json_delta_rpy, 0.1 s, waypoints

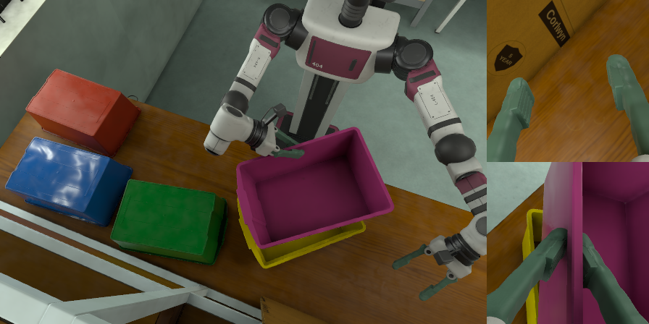R 475 -19 1202, -17 84 -52, 89 36 28, 2. L 677 341 1146, 63 -38 -68, -56 -83 -6, 70. Camera 819 -23 1953, -33 -15 -93, -36 93 -2

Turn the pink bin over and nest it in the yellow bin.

{"right": {"position": {"x": 19.9, "y": 17.0, "z": -21.7}, "rotation": {"roll": -7.7, "pitch": -5.1, "yaw": -1.8}, "grip": 0.00}, "left": {"position": {"x": -0.5, "y": -0.3, "z": -0.1}, "rotation": {"roll": -0.2, "pitch": 0.3, "yaw": -0.7}}}
